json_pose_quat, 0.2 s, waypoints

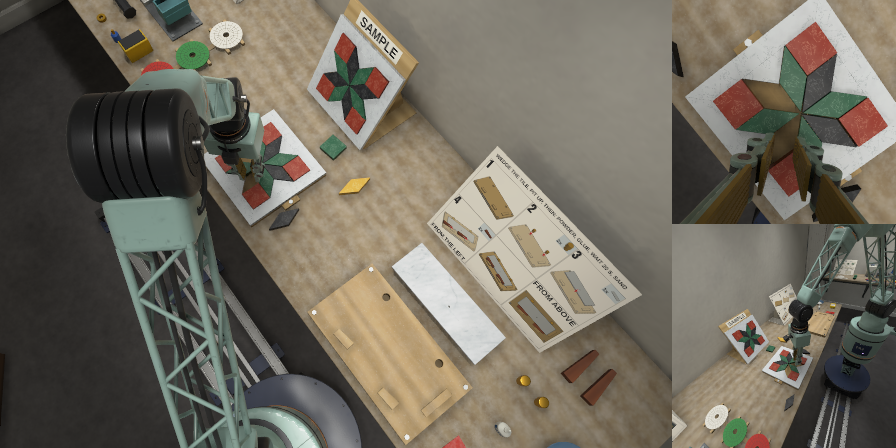R 614 -392 68, 0 0 -100, -71 -71 0, 28. Base. Camera 23 -239 1272, 27 -19 -94, -61 -79 -1
{"arm": {"position": [0.614, -0.392, 0.068], "rotation": [0.001, 0.924, -0.384, 0.000], "gripper": 0.028}, "base": [0.000, 0.000, 0.000]}

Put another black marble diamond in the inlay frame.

{"arm": {"position": [0.609, -0.391, 0.075], "rotation": [0.001, 0.923, -0.384, 0.000], "gripper": 0.044}}
